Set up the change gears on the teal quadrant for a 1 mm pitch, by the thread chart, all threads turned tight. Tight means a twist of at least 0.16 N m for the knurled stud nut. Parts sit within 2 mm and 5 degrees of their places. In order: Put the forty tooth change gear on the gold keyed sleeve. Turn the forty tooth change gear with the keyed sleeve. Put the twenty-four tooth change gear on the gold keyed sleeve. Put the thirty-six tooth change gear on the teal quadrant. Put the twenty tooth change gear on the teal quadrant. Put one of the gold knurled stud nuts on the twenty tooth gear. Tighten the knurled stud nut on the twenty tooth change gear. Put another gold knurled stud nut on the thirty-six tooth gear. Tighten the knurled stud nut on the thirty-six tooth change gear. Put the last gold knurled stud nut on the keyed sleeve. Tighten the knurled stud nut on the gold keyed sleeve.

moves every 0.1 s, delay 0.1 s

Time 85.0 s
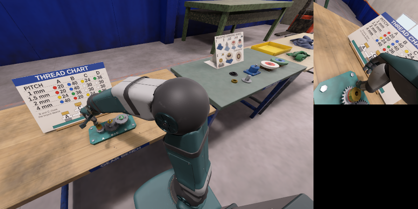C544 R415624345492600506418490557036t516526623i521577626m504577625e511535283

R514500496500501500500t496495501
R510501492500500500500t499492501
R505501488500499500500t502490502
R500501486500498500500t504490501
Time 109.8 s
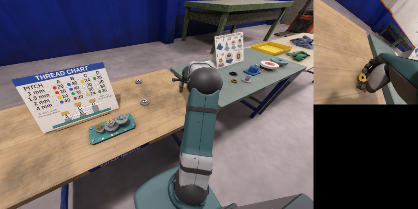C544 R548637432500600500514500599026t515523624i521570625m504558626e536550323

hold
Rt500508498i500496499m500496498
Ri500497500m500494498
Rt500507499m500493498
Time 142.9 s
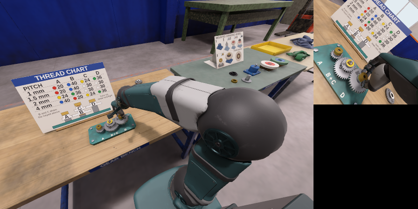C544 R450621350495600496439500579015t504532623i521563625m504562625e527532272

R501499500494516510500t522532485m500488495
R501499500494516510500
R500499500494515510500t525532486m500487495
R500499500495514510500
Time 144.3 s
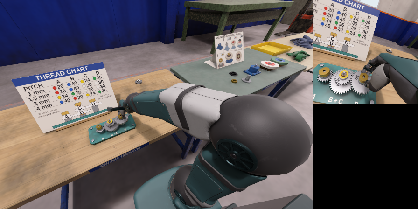C544 R450621351461592491479500598010t498537620i522563625m504563625e530532269

R497498499t501497500i500504500m501503500
Rt501496500i500505500m501505500
Rt509484503i500512500m500511500
Rt512483504i499508501m500511500
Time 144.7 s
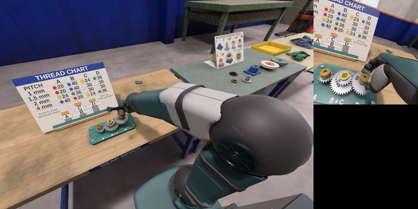C544 R450620351460591491479500598025t499530621i522570625m504570625e531532269

Rt517486503i499504500m500505500
Rt510496502m500499500
Rt505501501
R500498501501498498500i500501500
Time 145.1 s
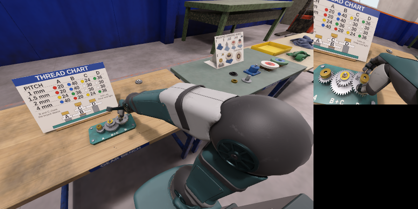C544 R450620351460591491479500598041t514518624i521574625m504575625e531532269

R500497501501496496500t501501500
R499495500501493494500
R499494499502491492500
R499492500503489491500
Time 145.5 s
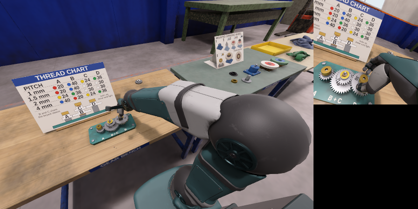C544 R450619351468594490471500596040t515519624i521574625m504574625e530532269

R499492499504487490500
R499492498504487490500
R500491498505487491500
R501491497505486491500
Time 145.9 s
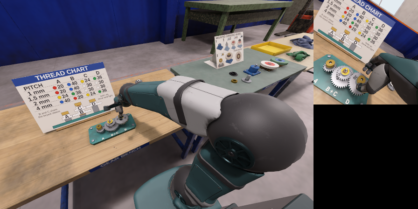C544 R450615350485599492451500587040t515519624i521574625m504574625e530532269

R501490496505486492500
R502490495505488493500
R504489494504490494500
R507488491503492496500
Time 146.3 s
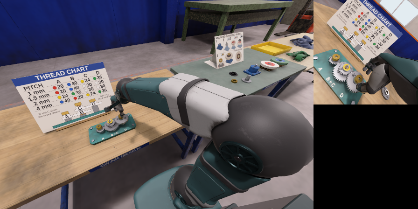C544 R452610348498600498436500577040t515519624i521574625m504574625e532532267

R509487489502495498500
R510489490501498499500
R508491492
hold
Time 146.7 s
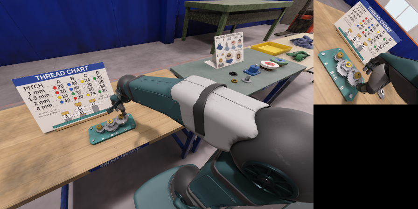C544 R456606344500600500432500574040t515519624i521574625m504574625e537533262

R501499499
R500500500
hold
hold
B500500503
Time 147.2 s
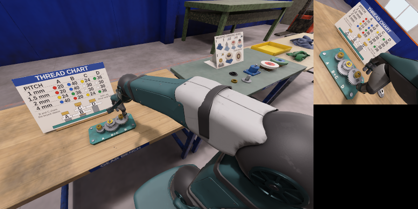C544 R456605344500600500432500574040t515519624i521574625m504574625e537533262

B500500508
B500500515
B500500521
B500500527
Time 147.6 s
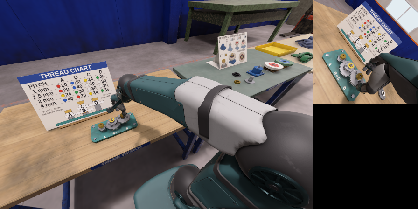C544 R456605344500600500432500574040t515519624i521574625m504574625e537533262

B500500532
R500500499 B500500538
B500500543
B500500548
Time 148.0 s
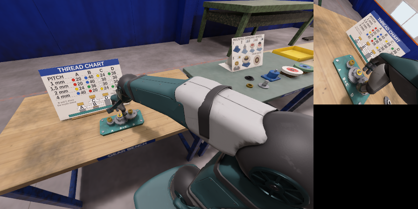C544 R456605344500600500432500574040t515519624i521574625m504574625e537533262

B500500552
B500500557
B500500562
B500500566
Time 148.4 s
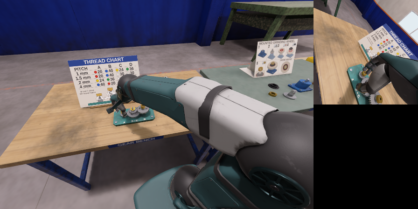C544 R456605344500600500432500574040t515519624i521574625m504574625e537533262

R499500500 B500500569
B500500572
B500500575
B500500578
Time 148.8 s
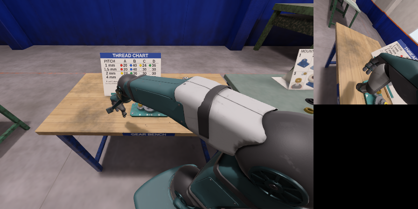C544 R456605344500600500432500574040t515519624i521574625m504574625e537533262

B500500581
B500500583
B500500584
B500500584
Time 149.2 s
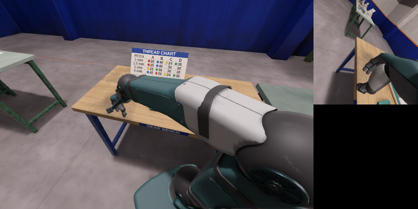C544 R456605344500600500432500574040t515519624i521574625m504574625e537533262

R500500499 B500500585
B500500585
B500500585
B500500584
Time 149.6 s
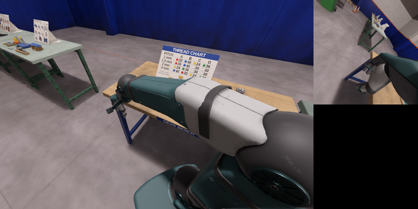C544 R456605344500600500432500574040t515519624i521574625m504574625e537533262

B500500583
B500500581
B500500578
B500500576
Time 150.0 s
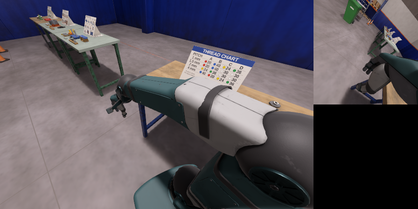C544 R456605344500600500432500574040t515519624i521574625m504574625e537533262

B500500574
B500500571
B500500567
B500500562
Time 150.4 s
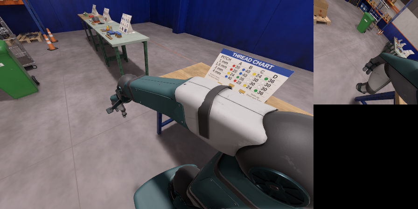C544 R456605344500600500432500574040t515519624i521574625m504574625e537533262

R500500500 B500500558
B500500554
B500500550
B500500544
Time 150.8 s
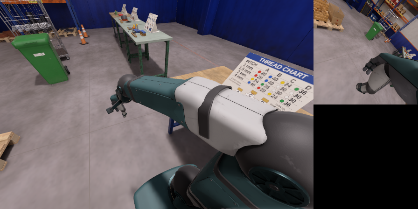C544 R456605344500600500432500574040t515519624i521574625m504574625e537533262

B500500539
R500500501 B500500533
B500500528
R501500500 B500500522
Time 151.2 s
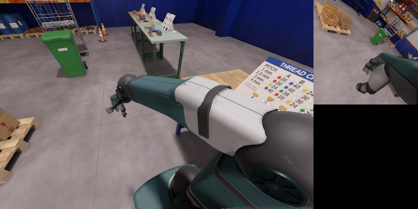C544 R456605344500600500432500574040t515519624i521574625m504574625e537533262

B500500516
B500500510
R500500501
hold
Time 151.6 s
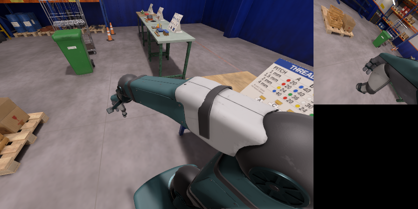C544 R456605344500600500432500574040t515519624i521574625m504574625e537533262

hold
hold
B501500500
B505500500
B511500500
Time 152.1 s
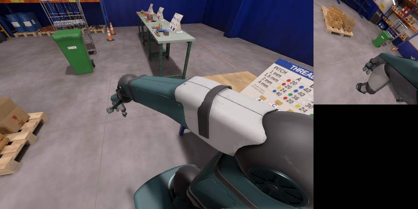C544 R456605344500600500432500574040t515519624i521574625m504574625e537533263

B517500500
B523500500
B529500500
B534500500
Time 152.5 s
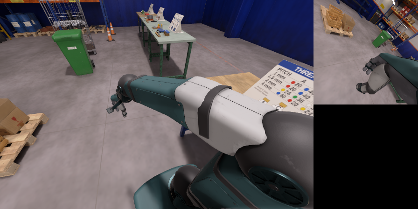C544 R456605344500600500432500574040t515519624i521574625m504574625e536533264

B540500500
B545500500
B550500500
B554500499
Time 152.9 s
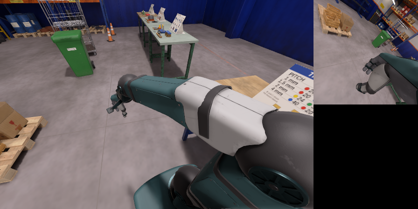C544 R456605344500600500432500574040t515519624i521574625m504574625e536533265

B558500499
B561500499
B564500500
B567500500
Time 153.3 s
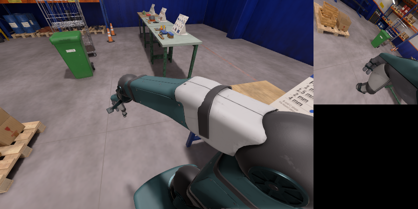C544 R456605344500600500432500574040t515519624i521574625m504574625e536533265

B570500500
B571500499
B572500499
B572500500
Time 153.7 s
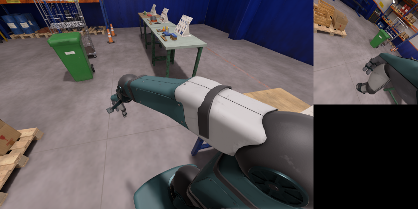C544 R456605344500600500432500574040t515519624i521574625m504574625e536533265

B573500500
B572500499
B571500499
B570500500
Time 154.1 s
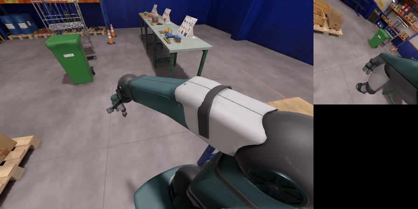C544 R456605344500600500432500574040t515519624i521574625m504574625e536533265

B568500500
B565500500
B563500500
B559500499
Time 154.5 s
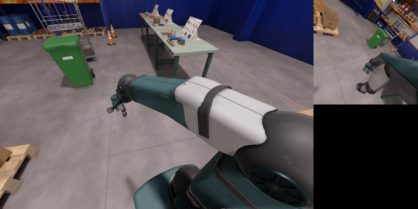C544 R456605344500600500432500574040t515519624i521574625m504574625e536533265

B555500499
B551500500
B547500500
B542500500
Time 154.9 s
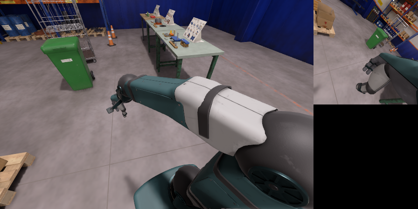C544 R456605344500600500432500574040t515519624i521574625m504574625e536533264

B536500500
B530500500
B525500499
B520500500
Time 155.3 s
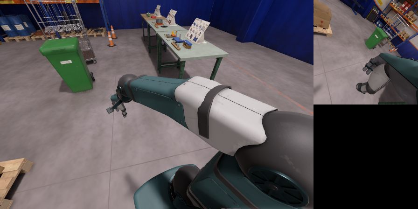C544 R456605344500600500432500574040t515519624i521574625m504574625e537533262

B514500500
B507500500
B503500499
B504500495
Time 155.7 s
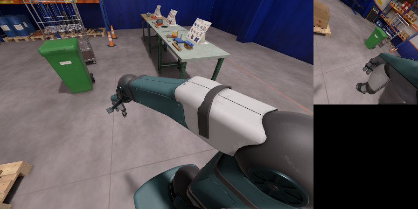C544 R456605344500600500432500574040t515519624i521574625m504574625e537533262

B508500489
B513500482
B518499476
R500500501 B523499470
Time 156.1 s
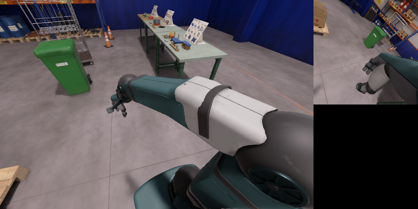C544 R456605344500600500432500574040t515519624i521574625m504574625e537533263

B528499466
B532499460
B536498454
R501500501 B540498448
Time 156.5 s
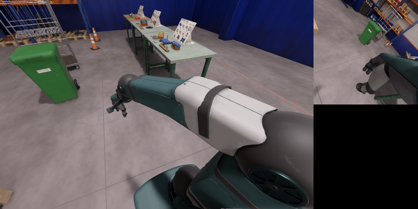C544 R456605344500600500432500574040t515519624i521574625m504574625e536533264

B544498445
B548497440
B551497435
B554497433
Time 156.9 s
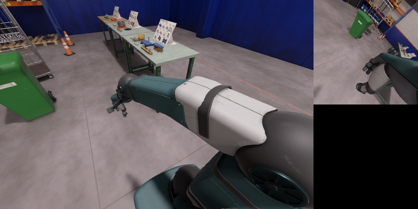C544 R456605344500600500432500574040t515519624i521574625m504574625e536533265

B557496429
B559496425
B561495423
B562495421
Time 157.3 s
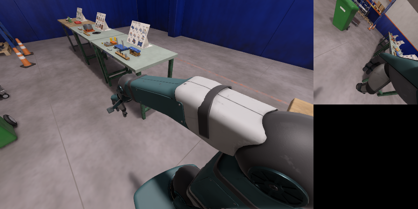C544 R456605344500600500432500574040t515519624i521574625m504574625e536533265

B563495421
B565495419
R501500501 B566495417
B566495417
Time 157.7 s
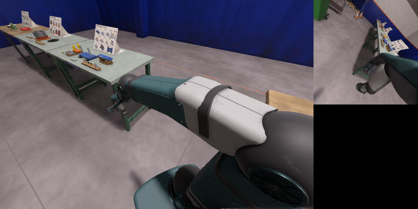C544 R456605344500600500432500574040t515519624i521574625m504574625e536533265

B565494417
B565494417
B565495420
R501500500 B563495423
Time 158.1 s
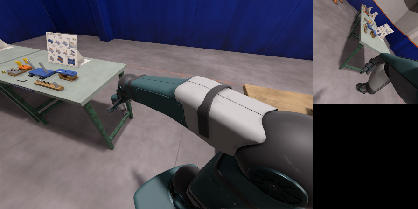C544 R457605344500600500433500574040t515519624i521574625m504574625e537533262

B562495422
B560495425
B557495428
B555495431
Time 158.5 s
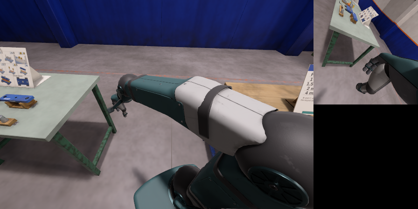C544 R457605344500600500433500574040t515519624i521574625m504574625e536533265

B552496436
B549496441
B546497444
B543497449
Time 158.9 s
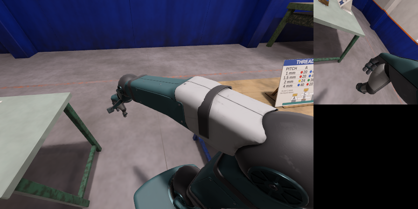C544 R457605344500600500433500574040t515519624i521574625m504574625e536533264

R500500500 B538497454
B534498461
B530498468
B525499473
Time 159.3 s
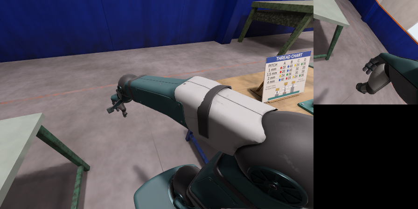C544 R456605344500600500432500574040t515519624i521574625m504574625e536533263

B520499479
R500499498 B516499484
B511499488
B507499494
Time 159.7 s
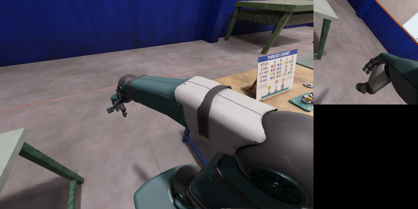C544 R456605344500600500432500574040t515519624i521574625m504574625e537533262

hold
hold
hold
hold
